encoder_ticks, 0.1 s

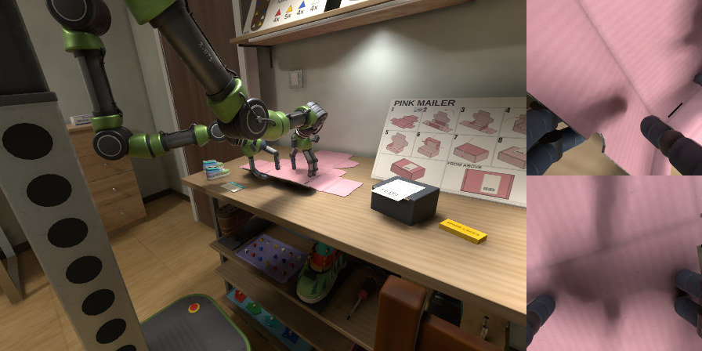R joints -7 28 62 39 -79 102, 637 -87 798, 0 -1 -100, -16 -99 1, 91, tips 0 -55 145, 12 53 146, -12 54 146. L joints -31 -8 104 15 -28 166, 487 -59 833, 35 -32 -88, 70 -53 48, 42, tips 0 29 145, 12 -32 147, -12 -28 146. Torso joints 634. Base. Camera -88 -705 1147, 60 72 -36, 74 -66 -9
1971,2365,2748,2487,1144,3207,91,0,-55,145,12,53,146,-12,54,146,1691,1952,3230,2224,1727,3935,42,0,29,145,12,-32,147,-12,-28,146,634,0,0,2048

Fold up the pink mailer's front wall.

1972,2365,2729,2489,1157,3196,88,0,-52,145,12,51,147,-12,52,146,1707,1965,3235,2230,1753,3918,40,0,30,145,12,-27,146,-12,-28,147,634,0,0,2048
